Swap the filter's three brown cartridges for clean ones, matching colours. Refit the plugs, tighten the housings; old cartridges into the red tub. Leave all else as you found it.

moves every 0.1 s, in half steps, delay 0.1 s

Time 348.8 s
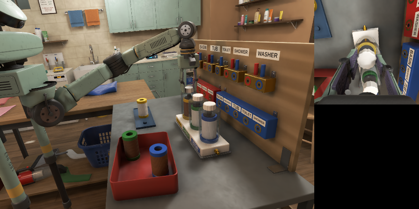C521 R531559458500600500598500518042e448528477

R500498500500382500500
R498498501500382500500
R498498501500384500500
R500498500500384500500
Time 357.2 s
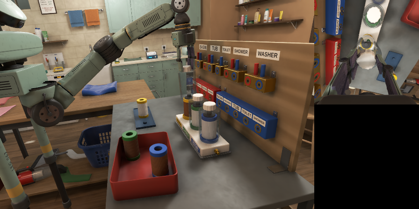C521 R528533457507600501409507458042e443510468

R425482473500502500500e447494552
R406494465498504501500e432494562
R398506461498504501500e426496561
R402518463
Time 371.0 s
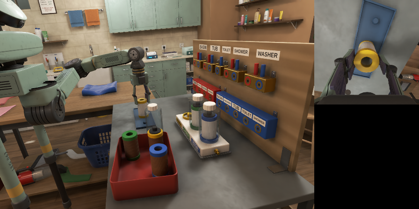C521 R472581491500600500409500458054e384535510

R503454498
R515446490
R532454482
R562466469
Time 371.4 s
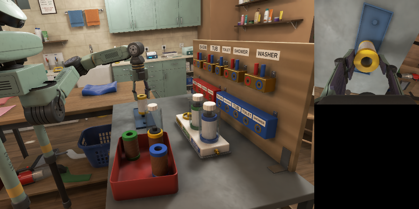C521 R473574491500600500409500458054e386531509

R585476453
R599484444
R600486443
R600484446e604494464
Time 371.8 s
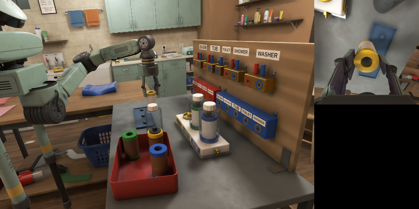C521 R488569482499600500409499458054e403526504

R597484446
R599486444
R600486443
R602486445
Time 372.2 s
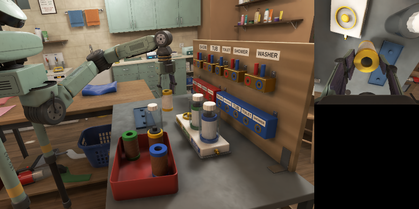C521 R508565470499600500409499458054e424525495

R599488447
R577498459
R553508471
R528510488
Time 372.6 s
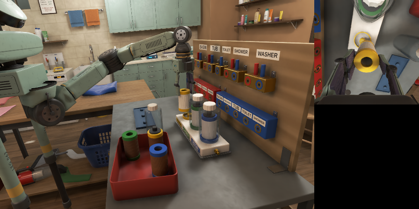C521 R527563459499600500409499458054e443525481

R510504497
hold
hold
hold
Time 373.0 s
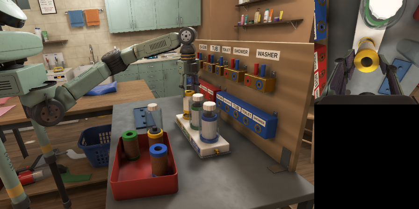C521 R531565458500600500409500458054e446526478

R500512500
R500524500
R500532500
R500530500
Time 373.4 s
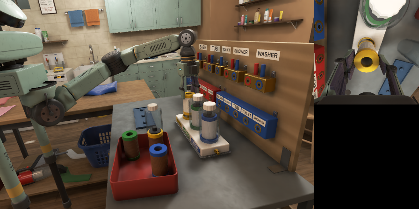C521 R531568458500600500409500458054e445527479

R500526500
R500520500
R500510500
hold
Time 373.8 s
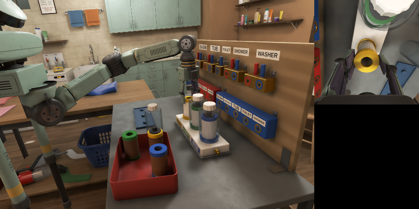C521 R531572458500600500409500458054e445529480

hold
R500506500500500500514
hold
hold
hold
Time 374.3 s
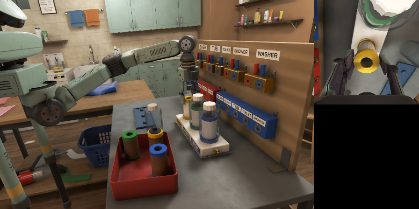C521 R531573458500600500409500458060e445529481

hold
hold
R500486500
R500464500
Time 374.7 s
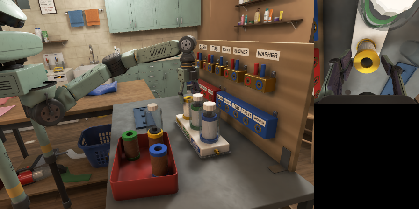C521 R531573458500600500409500458068e445529481

R489452499500504500468
R471460495500508500500
R445476485500512500500
R419488472500516500500
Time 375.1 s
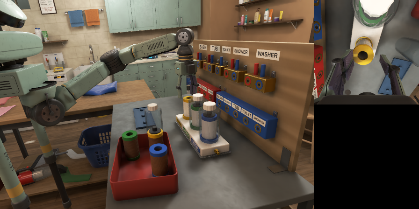C521 R527565457500600500408500461058e443526480

R410496454500518500500e447492542
R416498436498520501500
R425500422500520503500
R430500412500520503500
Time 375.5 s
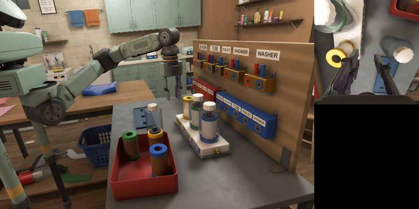C521 R510564447501600500404501474036e433523489

R436500410500522503500
R439502410498522501500
R442502408498522501500
R447502404498520501500
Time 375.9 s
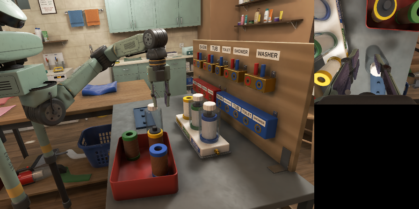C521 R496564429501600501401501488036e430521489

R462506400498520501500e536496469
R481512395498518501500
R497520406498518501500
R504526431498516501500
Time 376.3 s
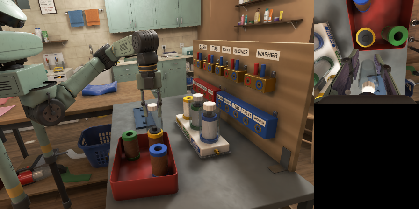C521 R489566408500600500400500502036e437519483

R506522459498510501500
hold
R503502498500502500500
hold
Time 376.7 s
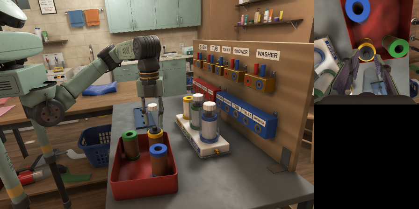C521 R490569401500600500400500508036e443520477

R500500500
R500510500
R503524500
R503534500
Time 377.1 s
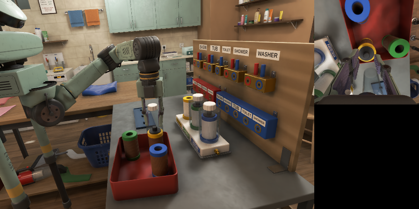C521 R490570401500600500400500509036e443520477

R502532499
R500520500
hold
R500502500
